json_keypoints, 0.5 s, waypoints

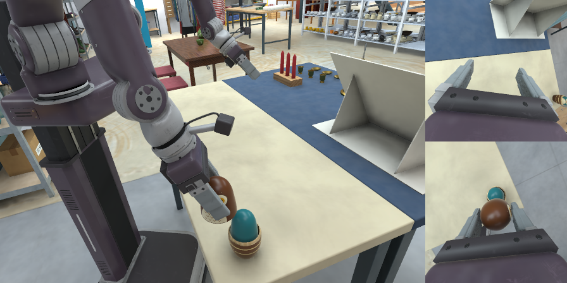R 429 -348 157, 41 10 -91, 23 -97 -1, 64. L 479 256 196, 66 -15 -73, 12 -95 30, 94. Base. Camera 509 -697 487, -19 84 -51, 98 16 -10
{"right": {"points": [379.6, -360.2, 266.3, 419.3, -307.3, 157.7, 438.3, -389.0, 157.2]}, "left": {"points": [399.6, 273.7, 283.4, 485.9, 201.7, 212.6, 472.7, 309.6, 178.5]}, "base": [0.0, 0.0, 0.000]}

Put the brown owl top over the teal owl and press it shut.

{"right": {"points": [401.0, -355.1, 262.7, 441.8, -307.2, 154.0, 458.5, -379.3, 153.7]}, "left": {"points": [399.7, 273.9, 283.3, 485.9, 201.8, 212.5, 472.8, 309.8, 178.4]}, "base": [0.1, 0.2, 0.000]}
